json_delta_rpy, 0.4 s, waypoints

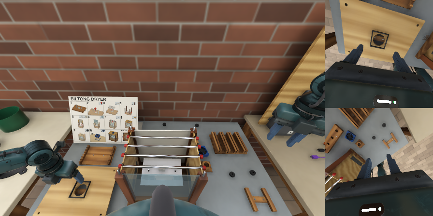R 374 -389 359, 0 0 -100, -48 -88 0, 44. L 330 383 142, 0 0 -100, -2 -100 0, 86. Base. Head 0 40. Camera 114 0 711, 77 0 -64, 0 -100 0

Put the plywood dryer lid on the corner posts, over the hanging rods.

{"right": {"position": {"x": 0.4, "y": 0.1, "z": 0.2}}, "left": {"position": {"x": 0.5, "y": -0.8, "z": -98.7}, "rotation": {"roll": 0.0, "pitch": 0.2, "yaw": 0.1}}, "base": {"forward": -0.2, "left": -0.1, "turn_left": 0.0}, "head": {"pan": 0.1, "tilt": 0.0}}
